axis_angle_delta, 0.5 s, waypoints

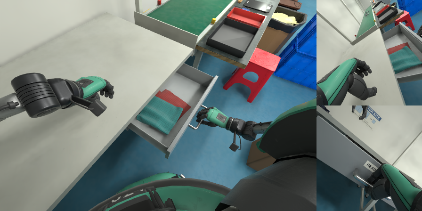R 343 -349 672, 46 34 -82, 67 48 57, 0, tips 14 38 123, 19 46 123, 4 46 122, -12 46 120, -28 52 109. L 420 34 907, 7 -5 -100, -80 60 -9, 43, tips 15 -18 124, 21 -75 125, 4 -76 126, -12 -76 122, -28 -78 109. Base. Head -20 52. Camera 112 -28 1306, 50 -21 -84, -34 -94 3

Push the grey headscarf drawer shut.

right position: 5.1 3.8 0.4; rotation: 0.63 -0.76 -0.14 0.5; thumb: 0.5 3.0 -1.4; index: 0.1 -1.2 -0.6; middle: 0.0 -0.2 -0.1; ring: 0.0 -0.1 0.0; little: 0.1 -0.1 0.0
left position: 0.0 0.1 0.0; rotation: -0.93 0.36 -0.03 0.1; thumb: 0.0 0.0 0.0; index: 0.0 0.0 0.0; middle: 0.0 0.0 0.0; ring: 0.0 0.0 0.0; little: 0.0 0.0 0.0
base: 0.0 0.0 0.0
